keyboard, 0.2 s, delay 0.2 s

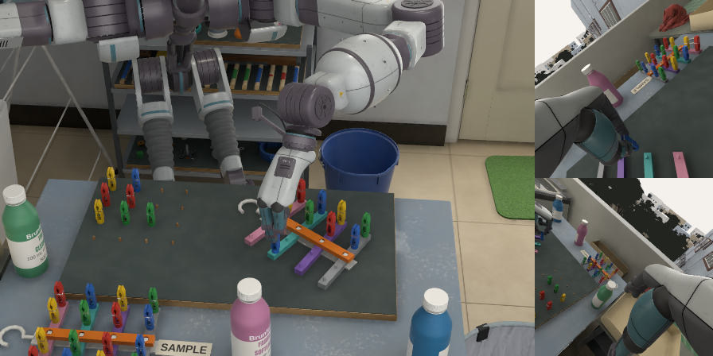R -567 877 1442, 0 100 0, 25 0 -97, 119, tips 21 -14 152, 30 130 154, 6 130 155. L 7 1131 1247, -1 100 -4, 30 4 95, 0, tips 21 -43 153, 24 -69 155, 9 -55 79. Camera 1240, -1 63 78, 100 1 0

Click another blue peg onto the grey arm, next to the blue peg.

L> d41 f2 s8 e2
